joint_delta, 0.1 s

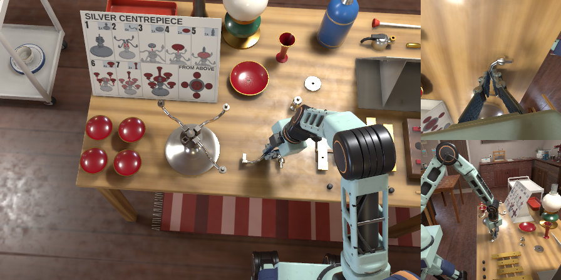R joints -18 36 -5 117 36 28 51, 448 170 36, 0 24 -97, -94 -34 -9, 8. Torso joints 340. Base. Camera -19 340 1381, 35 1 -94, 5 -100 1

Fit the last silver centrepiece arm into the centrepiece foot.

R527476529499505454435498 B500500500
